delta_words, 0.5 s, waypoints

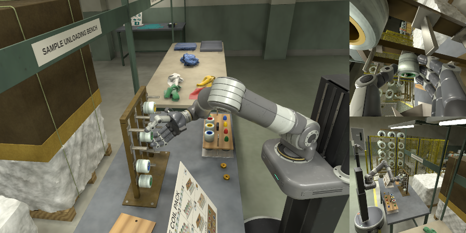R -140 609 907, -87 16 -47, 4 97 26, 51, tips 0 -36 176, 30 33 177, 0 38 179, -30 33 177. Base. Camera 902, -3 50 87, 100 5 0

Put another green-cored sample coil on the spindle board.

R right 26 up 7 away 1 tipnear 1 ccw 10 tipright 2 close 18t500522494i500488498m500481496r500489498 B501500501
